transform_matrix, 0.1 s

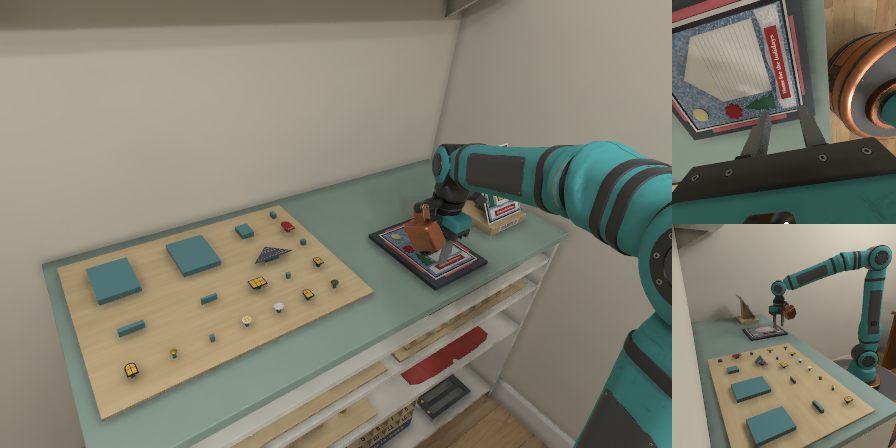R 420 -441 843, -1 0 -100, -92 39 1, 38. Camera 247 365 1417, 40 -73 -55, -85 -52 8
matrix: -0.387 -0.922 -0.008 0.420 -0.922 0.387 0.000 -0.441 0.003 0.007 -1.000 0.843; gripper: 0.038

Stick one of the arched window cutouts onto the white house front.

matrix: -0.386 -0.923 -0.004 0.454 -0.923 0.386 0.002 -0.378 0.000 0.005 -1.000 0.845
